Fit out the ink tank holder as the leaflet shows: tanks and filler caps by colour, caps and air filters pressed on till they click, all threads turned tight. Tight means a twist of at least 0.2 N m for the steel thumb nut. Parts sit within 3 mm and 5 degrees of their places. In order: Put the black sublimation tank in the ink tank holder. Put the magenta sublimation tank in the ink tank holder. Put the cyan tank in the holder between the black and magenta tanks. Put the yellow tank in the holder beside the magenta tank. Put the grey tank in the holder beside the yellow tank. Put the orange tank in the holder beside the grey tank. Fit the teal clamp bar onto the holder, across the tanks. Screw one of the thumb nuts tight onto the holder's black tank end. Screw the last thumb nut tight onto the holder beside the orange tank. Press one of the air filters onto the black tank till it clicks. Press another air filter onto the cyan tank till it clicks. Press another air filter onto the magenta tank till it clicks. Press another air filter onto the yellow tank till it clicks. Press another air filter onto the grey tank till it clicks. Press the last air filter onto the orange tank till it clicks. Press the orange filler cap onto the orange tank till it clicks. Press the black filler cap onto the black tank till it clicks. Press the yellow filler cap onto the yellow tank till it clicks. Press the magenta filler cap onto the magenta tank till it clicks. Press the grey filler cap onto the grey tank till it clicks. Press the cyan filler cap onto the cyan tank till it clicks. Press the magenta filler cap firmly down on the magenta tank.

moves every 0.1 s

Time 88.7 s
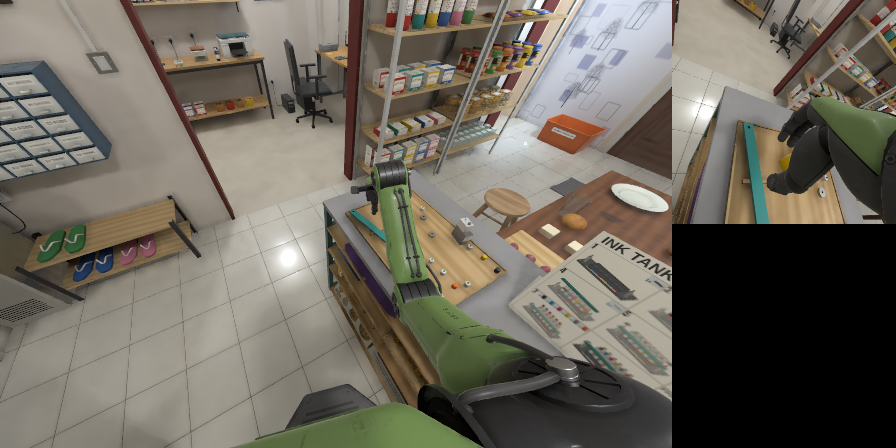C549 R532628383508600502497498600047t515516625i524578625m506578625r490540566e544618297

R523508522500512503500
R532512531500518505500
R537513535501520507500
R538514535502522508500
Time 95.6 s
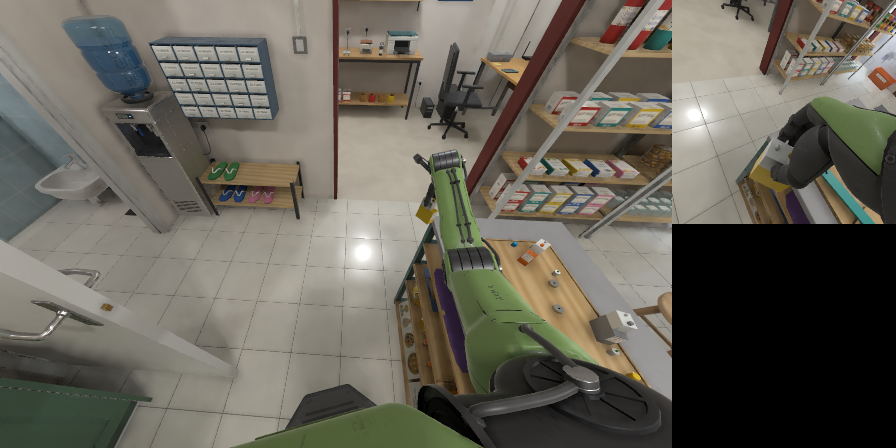C549 R587636393484599503585512551024t515527624i524566625m506567625r490543556e570602306

R554501471496525499500
R556500468497526498500
R555499467497527497500
R554498465498527497500
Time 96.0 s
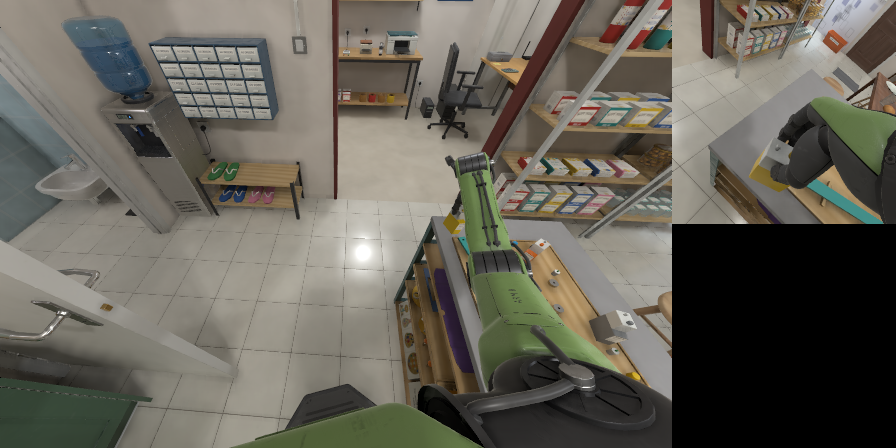C549 R610636381487599504598512515024t515527624i524566625m506567625r490543556e581599302

R553498463498527496500
R553498461499528495500
R551499460500529494500
R548504459501529493500
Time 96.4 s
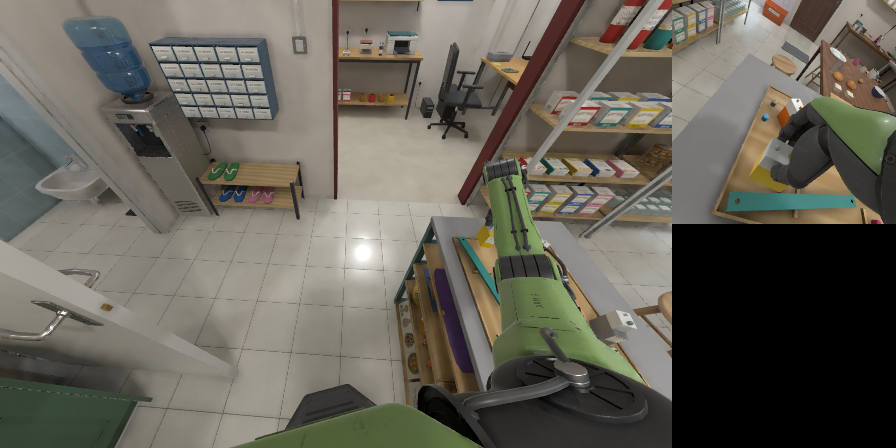C549 R630636368494600506598507480024t515527624i524566625m506567625r490543556e591596297

R544509460501528493500
R535514466502524493500
R525515474503519493500
R512511485502511496500
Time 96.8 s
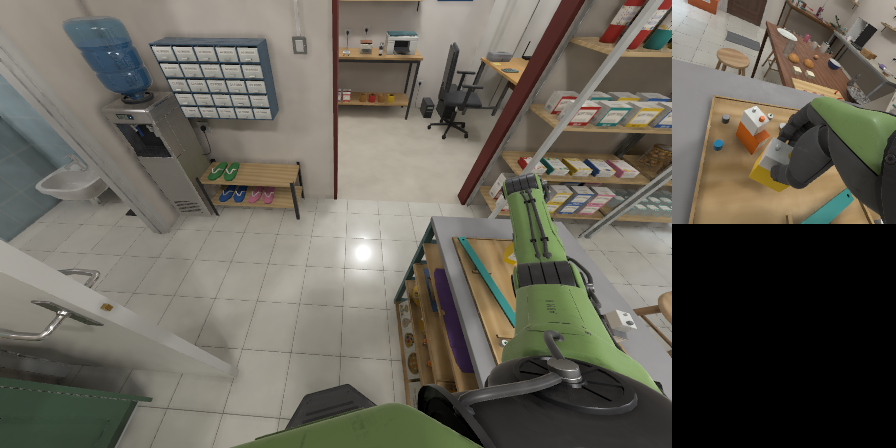C549 R648641352509599509582498442024t515527624i524566625m506567625r490543556e596595293

R503503494
hold
hold
R500499499
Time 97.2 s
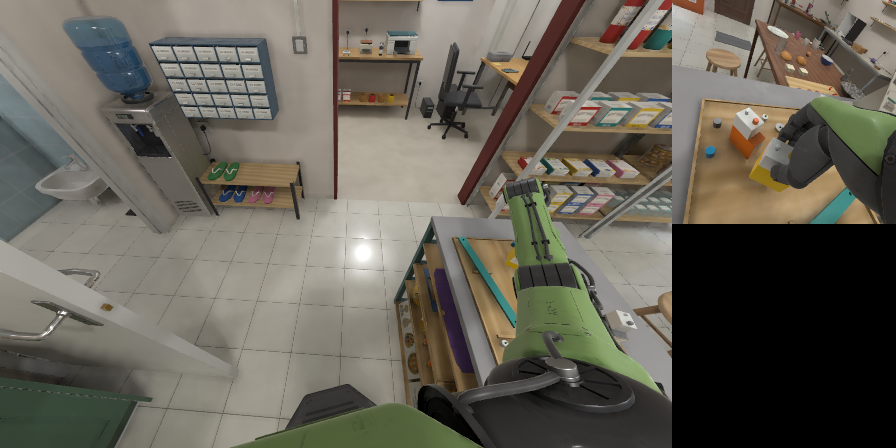C549 R650642350510599509580498440024t515527624i524566625m506567625r490543556e596595292

hold
R499504500500499500500
R498512501500498500500
R498517501500497501500
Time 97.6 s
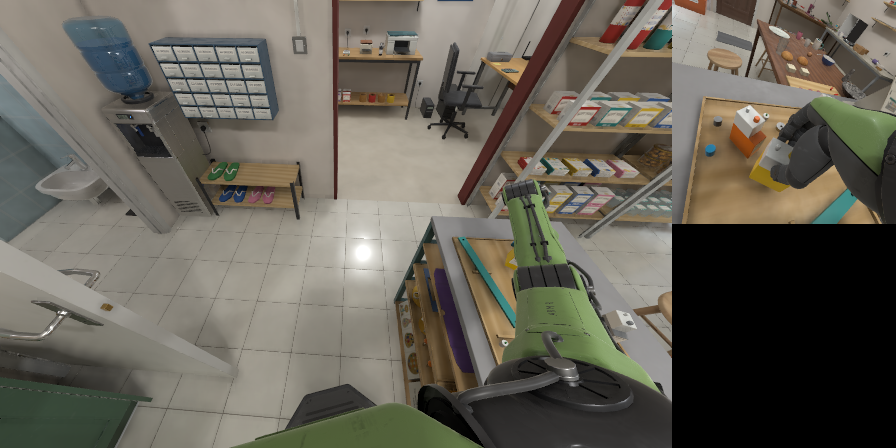C549 R649645351510599509581498441024t515527624i524566625m506567625r490543556e596596292

R499517501500497501500
R499512500500497500500t502512497i499493498m500494498
R499505500t501500500i500499500m500499500
Rt500499500i500502500m500502500
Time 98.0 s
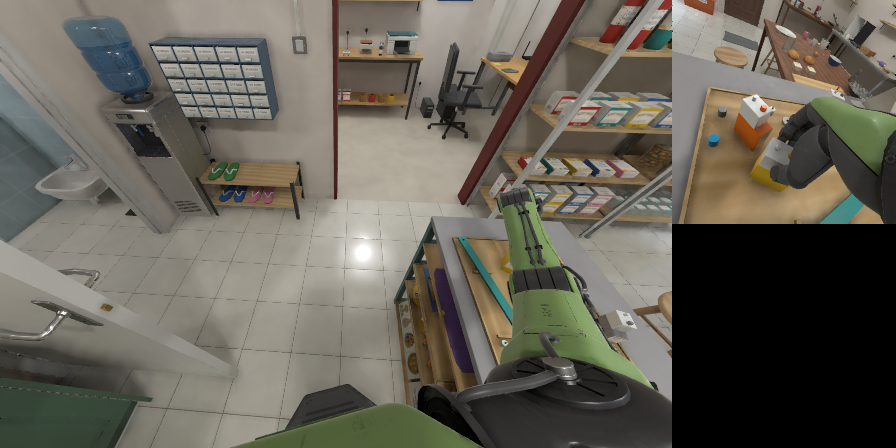C549 R649650351509599510583498444026t515526624i524567625m506567625r490543556e595597292

Rt500498500i500503500m500503500
Rt499497500i500504500m500504500
Rt500494500i500506500m500506500r500499502
Rt500495500i500504500m500504500r500499505
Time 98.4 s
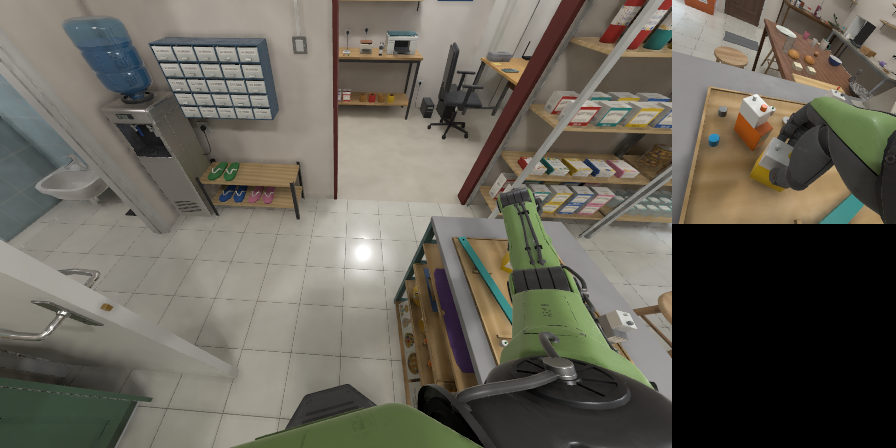C549 R649650351509599510583498444034t515522624i524572625m506572625r490542556e595597292

Rt500497500r500499506
Rr500499506
R500500500r500499505
R500495500r500499504
